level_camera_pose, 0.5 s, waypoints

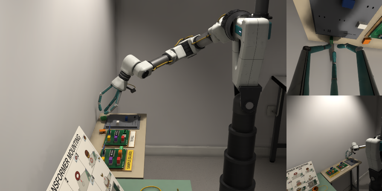R -207 673 1706, -51 86 -5, -31 -24 -92, 23, tips 0 -18 199, 16 9 200, -15 9 200. Base. Camera 1537, 0 33 95, 100 0 0
R448668676449586495469476408023t500500500i500500500m500500500 B500500500

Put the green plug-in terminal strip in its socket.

R448670680445583495467473410024
